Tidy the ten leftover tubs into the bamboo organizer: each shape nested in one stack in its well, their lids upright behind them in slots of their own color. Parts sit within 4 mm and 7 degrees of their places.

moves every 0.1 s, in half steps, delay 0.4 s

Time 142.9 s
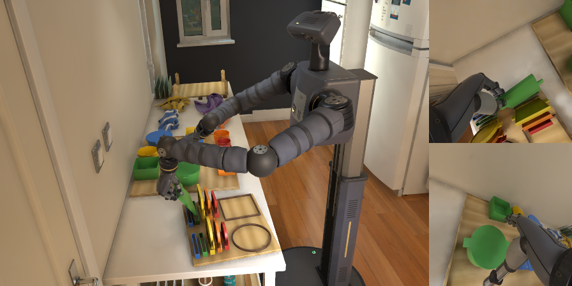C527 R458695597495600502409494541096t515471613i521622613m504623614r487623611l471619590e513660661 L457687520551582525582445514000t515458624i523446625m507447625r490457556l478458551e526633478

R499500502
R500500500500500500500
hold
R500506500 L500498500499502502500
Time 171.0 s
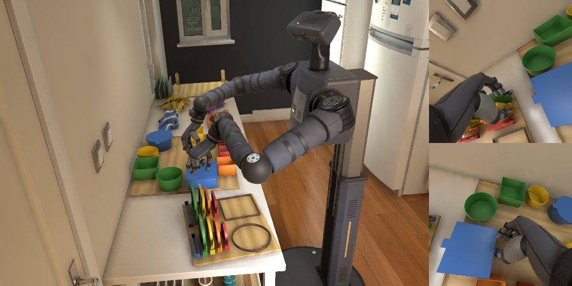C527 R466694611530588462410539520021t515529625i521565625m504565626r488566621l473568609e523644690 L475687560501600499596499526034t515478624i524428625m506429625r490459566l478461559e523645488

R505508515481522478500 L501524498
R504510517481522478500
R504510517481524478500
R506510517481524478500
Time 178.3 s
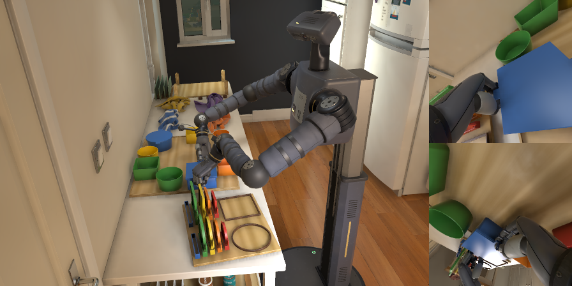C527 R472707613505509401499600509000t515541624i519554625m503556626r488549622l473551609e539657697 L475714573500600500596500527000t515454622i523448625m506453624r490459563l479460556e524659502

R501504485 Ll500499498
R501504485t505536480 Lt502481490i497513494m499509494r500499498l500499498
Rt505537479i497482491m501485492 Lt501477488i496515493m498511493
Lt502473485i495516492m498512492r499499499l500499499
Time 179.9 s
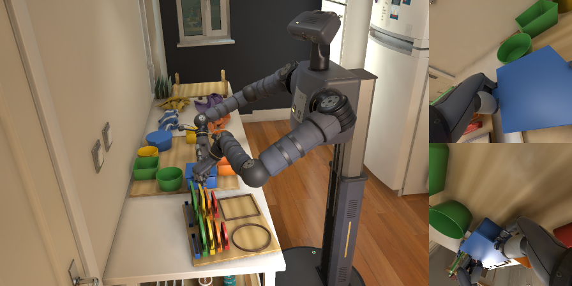C527 R472707613505509400499600509000t515541624i520553625m509556626r488549622l473551609e538658697 L475712573500600500596500527000t515449620i523451624m505462618r490457556l478458551e523658502

Rt509540476m498482490 L499494497
hold
hold
hold
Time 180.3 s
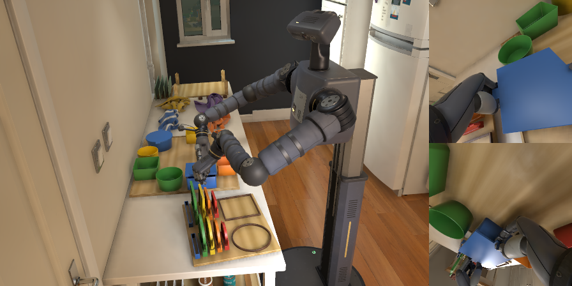C527 R471707613505509400499600509000t514541624i520554625m507556626r488549622l473551609e538657697 L475710573500600500596500527000t515449620i523451624m505462618r490457556l478458551e523657502

L499496497i494520489
L499490497
R505498491 L500486496
R505490493 L500484496
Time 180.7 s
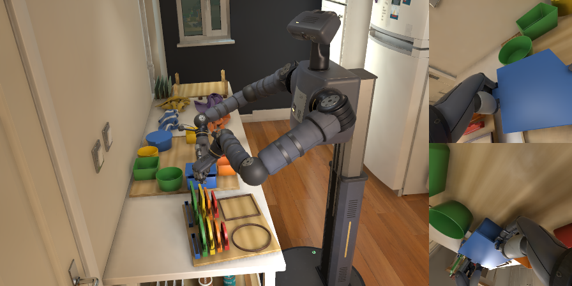C527 R471707613504508400499600508000t514542624i520554625m504555626r488549622l473551609e538657697 L475709573500600500596500527000t515449620i523451624m505462618r490457556l478458551e523657502

R504484495501500498500t508538477i499476488 L500482496
R503480497 L501482498
R503476499 L501484498
R500476500 L502488501t505480488i495515492m499506496
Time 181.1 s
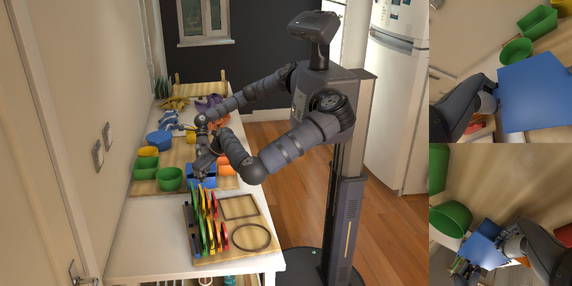C527 R472707613505508400499600508000t515542623i520555625m504556626r488549622l473551609e539657697 L475707573500600500596500527000t515449620i524452623m505462618r490457556l478458551e522656502

R500482500 L502492501t501493497i498505498m500502499
R499488497 Lt500501500i500499500m500499500
R499490497 Lt500502500i500498500m500498500
Lt500503500i500498499m500496500
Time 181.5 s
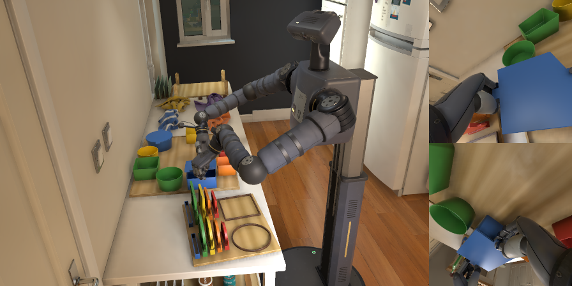C527 R472702612505509400499600509000t516543623i522555626m504555626r488549622l473551609e539656698 L475704573500600500596500527000t515449620i524452623m505462618r490457556l478458551e522655501

R501496498 Lt499504500i500498499m500495500
R501496498t506537478i497475487m501482489 L500500500t499520503i500488500m501481504r500502504l500502504
R501496498 L501500498t500532504i501480500m500475506r500501504l500501503
L501500492t500539504i500478500m500478507r500502507l501502506
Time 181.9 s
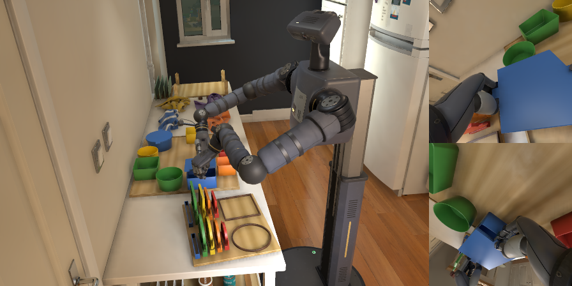C527 R472700613505509401500600509000t516543623i522555626m504555626r488549622l473551609e538654699 L475703573500600500596500527000t515450620i525447625m505461618r490457556l478458551e522654501

R501496498m500480488 L501496481t500532502i499489501m500484505
R501496498 L502488471t500520500i498500501m501492502r500500504l500500503
R500488500 L502466465t499499501i499505501r500500502l500500502e502478467
R500482500 L501448464t499487501r500500502l500500502e498468465
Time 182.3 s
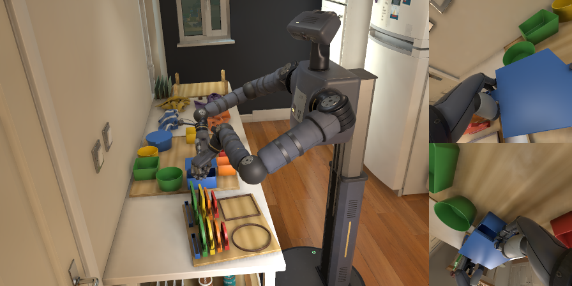C527 R472699613505509401499600509000t517543624i522555626m505556626r488549622l473551609e539654699 L475703572500600500596500527018t515470623i525433624m505441622r490458559l478460554e522654501

R500486500 L500460477t500484501m500499500
hold
Lr500501501
L500500500
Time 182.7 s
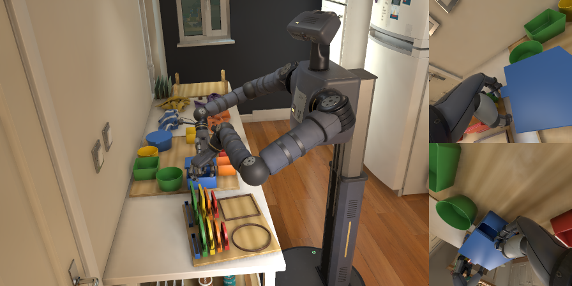C527 R472698612505509400500600509000t516543624i522555626m505555626r488549622l473551609e538654699 L475698566500600500596500527046t515490624i524429625m506431625r490459564l478461558e523652496

L501496498
R502500501 L502476488
L504454482501500498500t500499500
L511442506507500492500t500494499i500502500m500502500r500500499
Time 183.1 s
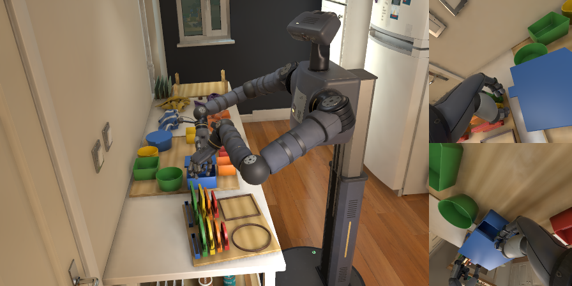C527 R472696612505509400500600509000t516543624i522555626m505555626r488549622l473551609e538653699 L475695564500600500596500527032t515477625i524430625m506430625r490460566l478461559e522649493

Rt506536479m501480487 L516442536515500482500t500499500i499500500m500499500r500499500
L513452558520500475500i500501500m500501500
L503462565521500473500r500500501e480490544
L487468559523500472500e481486540
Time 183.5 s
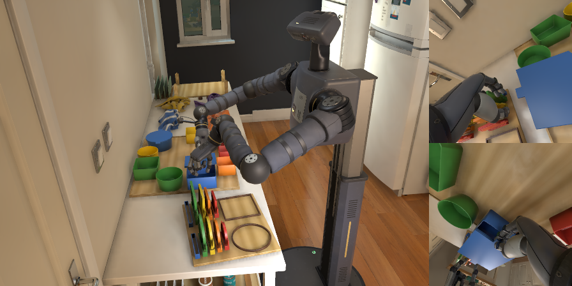C527 R472697612505509400500600509000t516543624i522555626m505555626r488549622l473551609e539653699 L476688562501600501596499527032t515477625i524430625m506430625r490460566l478461559e523647491

R500496500 L474470548523500472500e483488539
R500474506 L468470541523502472500
R498450516500498504500 L466470541522502474500
R497452518505492515500 L463470542522500474500
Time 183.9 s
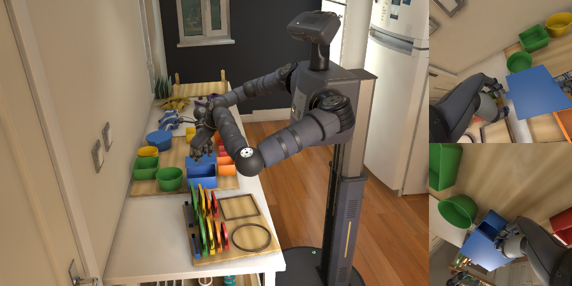C527 R472697613505509400500600509000t516542624i522555626m504555626r488549622l473551609e539653699 L478678575519597516594478525030t515476625i524431625m506431625r490460566l478461559e519645497

R497466514510486525500 L465470542522500474500
R495474509510484529500t505536479i497474486 L462472539522500474500
R493478508510486531500 L458472533522500474500
R493480506509486529500 L449476522522500476500
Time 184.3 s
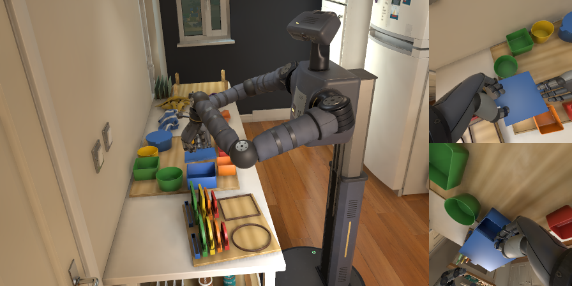C527 R472690615505510401497599510000t516542624i522555626m504555626r488549622l473551609e539651701 L472671585539587531587455518030t515476625i524431625m506431625r490460566l478461559e515642506

R494482504510488525500 L442478513518500479500e489450558
R496484505508488524500 L447484510516498480500e490438560
R496486505508488524500 L461494513514498484500e495448564
R496486505507490522500 L471504515511498487500e506456575
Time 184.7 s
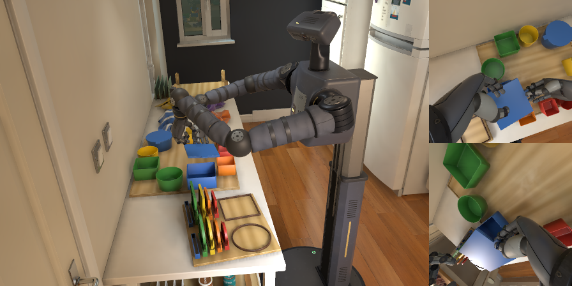C527 R471685617513520403474595516000t516542624i521555626m504555626r488549622l473551609e540647703 L463664594555571545576435509030t515476625i524431625m506431625r490460566l478461559e512638518

R495482507508490524500 L490510515507498492500e503476548
R497480507511486528500t505535480m502480487 L510516519e500506496
R496480505512484530500 L517518513
R494480504510486529500
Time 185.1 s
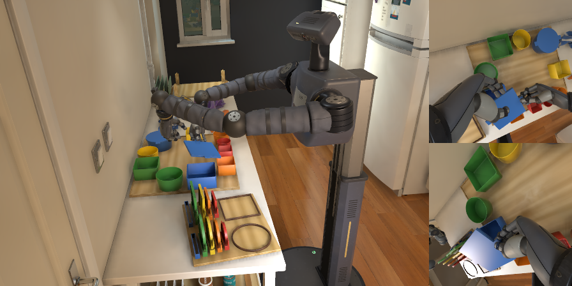C527 R470682618518529406455587518000t516542624i521555626m504555626r488549622l473551609e540645704 L454661597564556552566425500030t515476625i524431625m506431625r490460566l478461559e511627532

R494478504510486531500
R495480507510486529500
R497484507508488524500
R498488506506492517500
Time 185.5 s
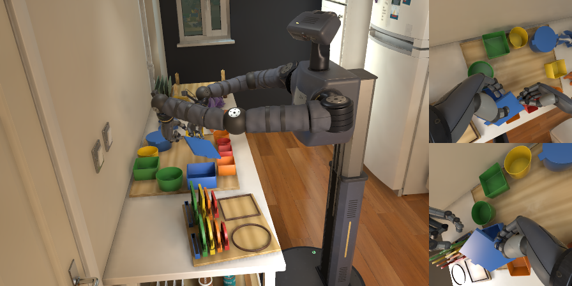C527 R469678620520540411436574519000t516542624i521555626m504555625r488549622l473551609e541643705 L455664600565554554564423499030t515476625i524431625m506431625r490460566l478461559e511626536

R500494500503494510500
R501496498500498504500t504535481
hold
hold
